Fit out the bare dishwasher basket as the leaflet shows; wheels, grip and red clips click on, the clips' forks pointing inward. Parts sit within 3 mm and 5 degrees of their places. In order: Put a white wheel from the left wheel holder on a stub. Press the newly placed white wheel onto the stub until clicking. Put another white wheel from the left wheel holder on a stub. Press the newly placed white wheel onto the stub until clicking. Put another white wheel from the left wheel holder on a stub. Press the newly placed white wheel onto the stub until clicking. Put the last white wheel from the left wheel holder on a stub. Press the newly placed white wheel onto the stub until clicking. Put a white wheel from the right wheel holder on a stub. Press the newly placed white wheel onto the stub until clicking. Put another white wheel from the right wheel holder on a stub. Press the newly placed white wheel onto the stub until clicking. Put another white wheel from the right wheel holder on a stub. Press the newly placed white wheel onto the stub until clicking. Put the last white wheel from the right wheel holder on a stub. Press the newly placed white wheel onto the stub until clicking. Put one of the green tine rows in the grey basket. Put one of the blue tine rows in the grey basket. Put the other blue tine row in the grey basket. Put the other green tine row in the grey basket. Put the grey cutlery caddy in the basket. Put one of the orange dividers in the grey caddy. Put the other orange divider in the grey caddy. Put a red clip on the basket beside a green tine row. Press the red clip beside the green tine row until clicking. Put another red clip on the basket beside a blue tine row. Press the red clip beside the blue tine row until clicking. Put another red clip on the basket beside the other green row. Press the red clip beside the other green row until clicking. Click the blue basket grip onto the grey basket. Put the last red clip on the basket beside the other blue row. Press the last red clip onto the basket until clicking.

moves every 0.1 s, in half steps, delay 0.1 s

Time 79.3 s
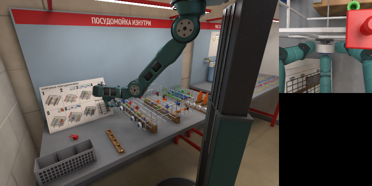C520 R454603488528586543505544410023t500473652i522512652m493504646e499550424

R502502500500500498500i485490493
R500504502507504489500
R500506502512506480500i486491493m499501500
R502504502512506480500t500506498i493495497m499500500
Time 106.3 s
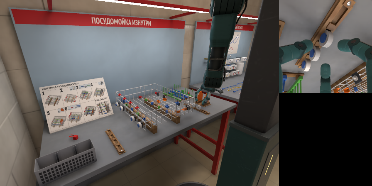C520 R619604492464593494421466448047t500468652i527516652m473516653e598543427

R498554499
R499538502t500502500i498499500m502499500
R500524500t500508500i493496500m504497500
Rt500510500i496498500
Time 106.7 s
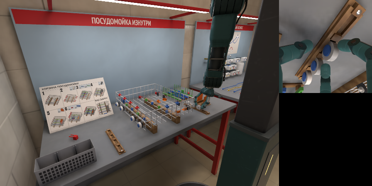C520 R619614492463593494421466449045t500469652i527515652m473515652e598543428

R500502500t500504500i496498500m504497500
R500502500t500501500i499500500m501499500
Rt500501499i495497498m505497498
Rt500507497i489494495m511494495
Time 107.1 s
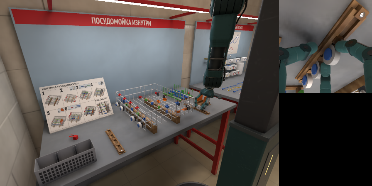C520 R619615492463593494421466449037t500475652i524514653m476514653e598543428

Rt500511495i483490492m517490492
Rt500510496
hold
R500500500t500502500
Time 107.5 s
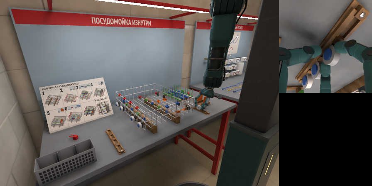C520 R619615492463593494421466449027t500486648i522513652m477513652e598543428

R500494500
R500488500
R500480500
R500472500
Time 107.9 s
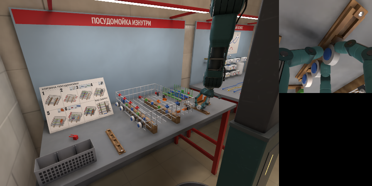C520 R619613492463593494421466449027t500487648i522513652m477513652e598543427

R500468500
R500470500
R500482500
hold
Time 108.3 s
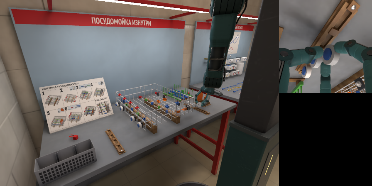C520 R619607492464593495421466449027t500487648i522513652m477513652e598543427

hold
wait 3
R502500501
hold
hold
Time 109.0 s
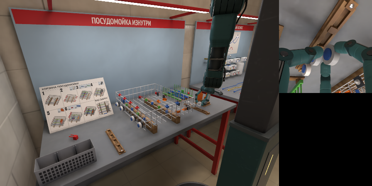C520 R619607492463593494421466449027t500487648i522513652m477513652e598543427

hold
R468492495497500498500
R434486494494500495500
R410484495489500494500
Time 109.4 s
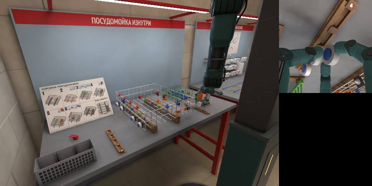C520 R615606492464593493421466449027t500487648i522513652m477513652e595544425

R401484496489500494500
R399488500491500495500
R403492501491500495500
R415494502491500495500
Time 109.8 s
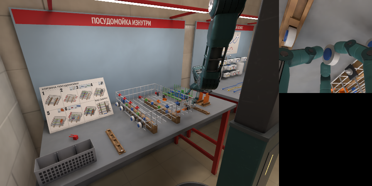C520 R594603491469594487419466452027t500487648i522513652m477513652e589544425

R432494503494500498500
R462496500
R487498500499500502500
hold
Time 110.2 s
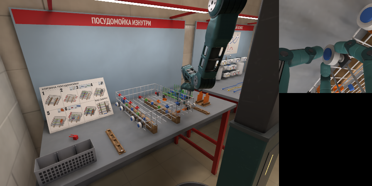C520 R583602491471594483418466453027t500487648i522513652m477513652e586544427

hold
hold
hold
hold
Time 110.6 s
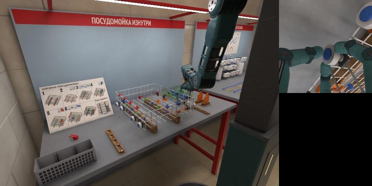C520 R583602491470594483419466453027t500487648i522513652m477513652e587544427

R496500499
R494500498
R492500497
R492500497
R492500497
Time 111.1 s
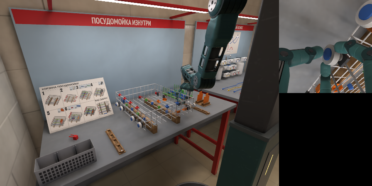C520 R582602491470594483419466453027t500487648i522513652m477513652e586544426

R495500496
R494500495
R494502495
R495500496
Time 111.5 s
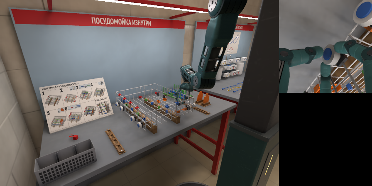C520 R580602490470594483419466453027t500487648i522513652m477513652e586544426

hold
hold
hold
R499502502492498514500t500499500
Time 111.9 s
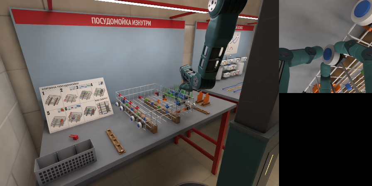C520 R580602490470594483419466453027t500487648i522513652m477513652e586544425

R499506502483500528500i486492494m514492494
R502506501480500532500t500495501i490494496m510494496
R502506501482500529500t500488503i498499499m502499499
R502504501490500520500t500484504i504503500m496502500
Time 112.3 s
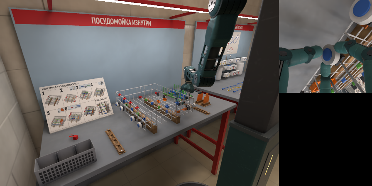C520 R580603489452583472428444458031t500482649i522513652m477513652e589542433

Rt500487504i505503501m496503501
R508500503i505503501m496503501
R517500508t500497501i503502501
R519500512t500499500i501500500m499500500
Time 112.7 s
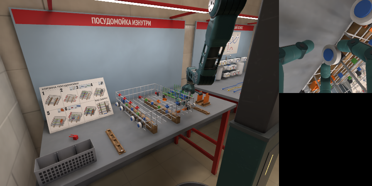C520 R581603490449581470430441459047t500469653i528516653m473516653e591541435

R515500510
hold
R502500501
hold
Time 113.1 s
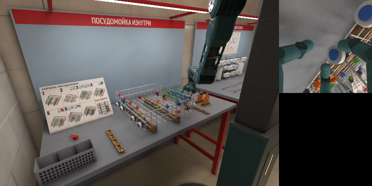C520 R583603492449581470430441459047t500469653i528516652m473516653e591540436

Rt500506500i496498500m505497500
hold
Rt500506500i496498500
Rt500506500i496498500m505497500
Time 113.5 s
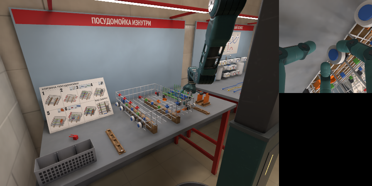C520 R583603491449581471430441459037t500475653i524514652m477513653e591540436

Rt500506500i496498500m505497500
Rt500506500i496498500
Rt500506500i496497500m505497500
Rt500506500i496497500m505497500
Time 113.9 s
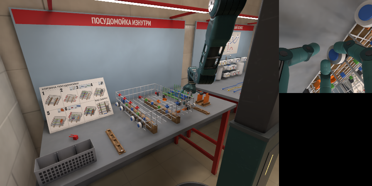C520 R583603491449581471430441459025t500482653i520512652m482511653e591540436

Rt500506500i496497500m505497500
Rt500506500i496497500m505497500
Rt500506500i496497500m505497500
Rt500506500i495497500m505497500
